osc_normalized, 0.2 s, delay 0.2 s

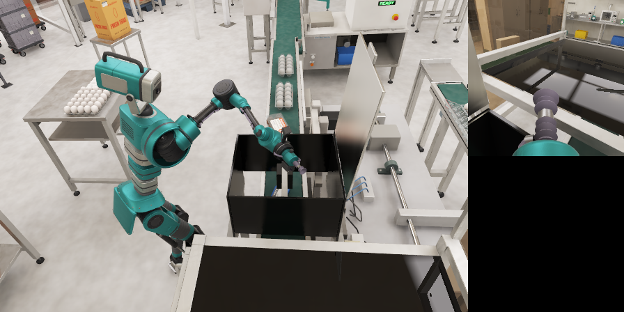R 258 -664 414, -22 -98 1, -93 22 30, 40. Camera -307 -1147 1159, 41 62 -67, 78 -62 -10

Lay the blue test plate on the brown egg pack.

[-0.071, 0.114, -0.081, 0.167, -0.079, -0.131, -1.00]
